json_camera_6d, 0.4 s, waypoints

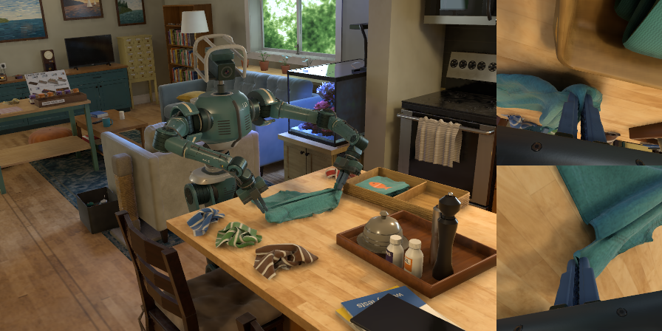R 60 167 1888, 48 78 41, 83 -55 8, 3. L 376 88 2053, -44 89 -12, 65 22 -73, 6. Base. Camera 843, -5 -94 -33
{"right": {"position": [0.060, 0.167, 1.888], "rotation": [-0.291, -0.297, 0.910, 0.830, -0.552, 0.085], "gripper": 0.003}, "left": {"position": [0.376, 0.088, 2.053], "rotation": [0.622, 0.395, 0.676, 0.651, 0.220, -0.727], "gripper": 0.006}, "base": [0.000, 0.000, 0.000]}

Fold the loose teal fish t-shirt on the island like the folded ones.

{"right": {"position": [0.056, 0.172, 1.888], "rotation": [-0.244, -0.311, 0.918, 0.834, -0.551, 0.035], "gripper": 0.003}, "left": {"position": [0.382, 0.091, 2.061], "rotation": [0.610, 0.410, 0.678, 0.655, 0.222, -0.723], "gripper": 0.005}, "base": [0.000, 0.000, 0.000]}
